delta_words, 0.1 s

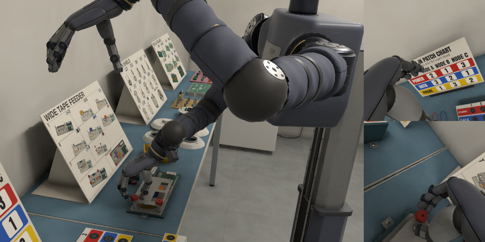R -90 649 1092, 0 100 1, -98 0 -18, 22, tips 15 29 124, 23 66 125, 6 65 125, -10 43 56, -22 42 51. L -168 197 801, 0 100 0, 99 0 10, 96, tips 15 12 123, 21 -106 124, 4 -106 125, -13 -107 122, -28 -104 102. Base. Camera 699, 3 35 94, 100 -7 0

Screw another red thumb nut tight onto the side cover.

R away 1 tipnear 1 ccw 27 open 3t500499500i500501500m500502500r500496504l500498504 L right 0 tipaway 0 B500500500
